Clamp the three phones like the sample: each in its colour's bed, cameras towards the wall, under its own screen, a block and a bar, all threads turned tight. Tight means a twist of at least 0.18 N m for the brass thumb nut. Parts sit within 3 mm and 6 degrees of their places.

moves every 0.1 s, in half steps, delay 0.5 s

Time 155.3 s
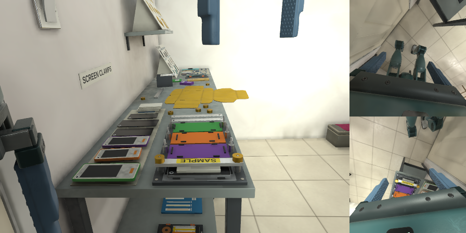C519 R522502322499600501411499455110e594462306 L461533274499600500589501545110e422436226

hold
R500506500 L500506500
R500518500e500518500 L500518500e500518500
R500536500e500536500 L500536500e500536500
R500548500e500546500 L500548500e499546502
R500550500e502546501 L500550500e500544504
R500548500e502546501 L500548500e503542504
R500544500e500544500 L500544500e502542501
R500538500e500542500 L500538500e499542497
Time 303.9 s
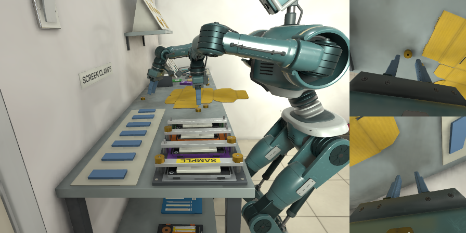C519 R458571557463593503468490406036e543520590 L521575504500600500508500600041e527505431

hold
hold
hold
hold
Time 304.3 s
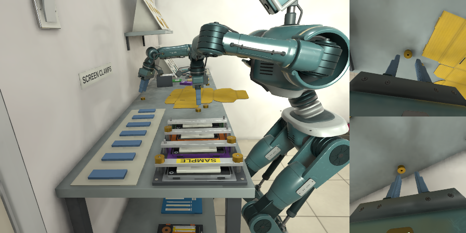C519 R446572571463593503468490406036e539522586 L521575504500600500508500600041e527505431

R502506501500500500465
R503514504
R503522504
R502522501
R500522500
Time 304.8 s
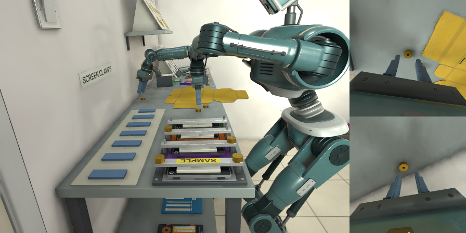C519 R444574574463593503468490406036e538523585 L521575504500600500508500600041e527505431

R500520500
R500516500
R500510500
hold
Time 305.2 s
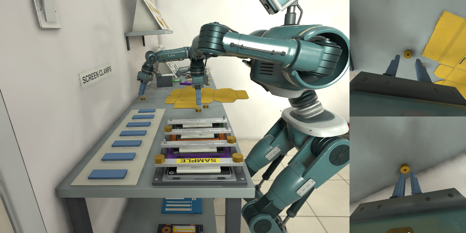C519 R444578574463593503468490406011e538524585 L521575504500600500508500600041e527505431

R503508499
R516508499
R530508498
R539508498
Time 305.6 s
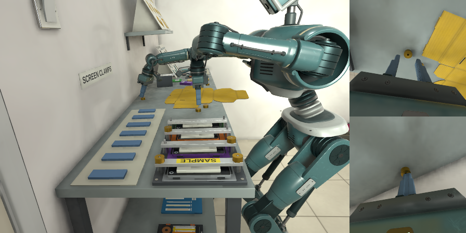C519 R444581574463593503468490406000e538525585 L521575504500600500508500600041e527505431

R541508499
R539508498
R535506498
R523498498
R511488501499500497540
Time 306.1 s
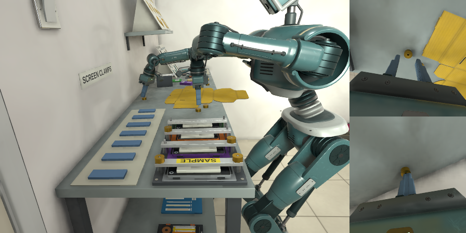C519 R447581574463593503469490406000e541525588 L521575504500600500508500600041e527505431

R502482501500500491540
R500486500499500484540 L500500500
R501492498498500474532
R502492501498500470500
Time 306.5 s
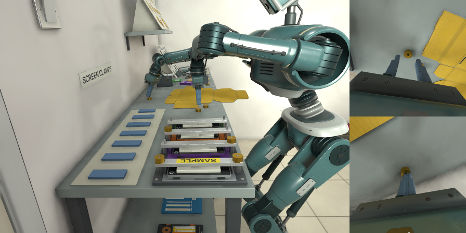C519 R455581573462593503469490406000e547525594 L521575504500600500508500600041e527505431

R504490500499500468500
R504490500499500468500
R503490499499500472500
R501492498498500481500
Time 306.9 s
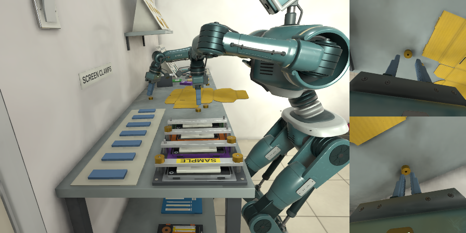C519 R456578573470596503468493406024e543523591 L521575504500600500508500600041e527505431

R502496501498500490500
R502500501
hold
hold
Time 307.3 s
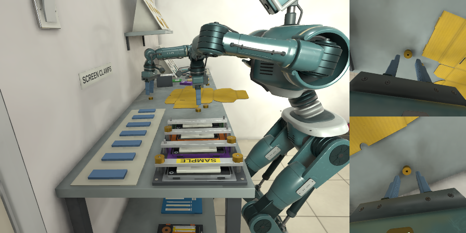C519 R457576573493600501467498406042e534521580 L521575504500600500508500600041e527505431

hold
R502508501 L497508501
R504518500 L495518502
R504524500 L496526503
